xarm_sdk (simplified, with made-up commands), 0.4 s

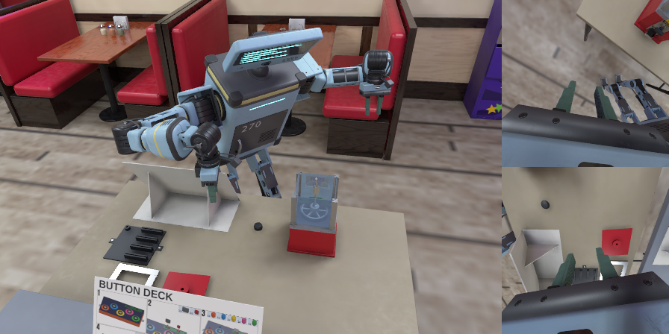R 442 -394 316, 0 0 -100, 86 -52 0, 40. L 377 370 344, 15 -8 -99, -43 -90 1, 36. Base. Camera 1305 -739 1074, -71 40 -58, 52 85 -5
right.set_servo_cartesian([442.1, -393.6, 316.0, -179.8, 0.0, 58.9])
right.set_gripper_position(308)
left.set_servo_cartesian([377.3, 369.8, 343.8, 179.7, -9.7, -25.2])
left.set_gripper_position(275)
base.move(0.0, 0.0, 0.0)

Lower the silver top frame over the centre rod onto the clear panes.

right.set_servo_cartesian([433.0, -491.4, 311.3, -179.8, 0.2, 34.5])
right.set_gripper_position(347)
left.set_servo_cartesian([377.1, 369.9, 343.8, 179.7, -9.7, -25.2])
base.move(0.0, 0.1, 0.0)
